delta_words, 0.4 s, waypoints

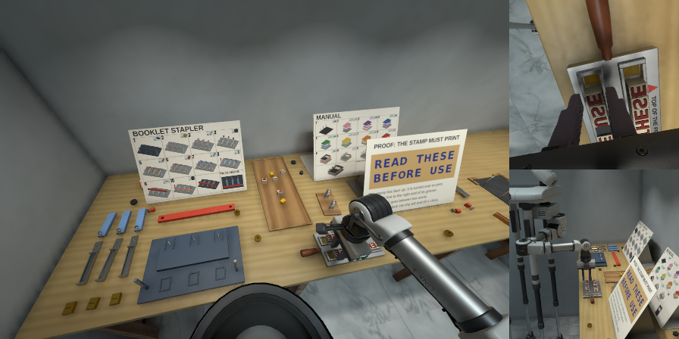R 259 568 229, 0 100 0, -18 0 98, 28. Base. Camera 1418, 0 69 73, 100 0 0

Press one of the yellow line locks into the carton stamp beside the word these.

R left 61 up 14 away 92 cw 24 B500500500
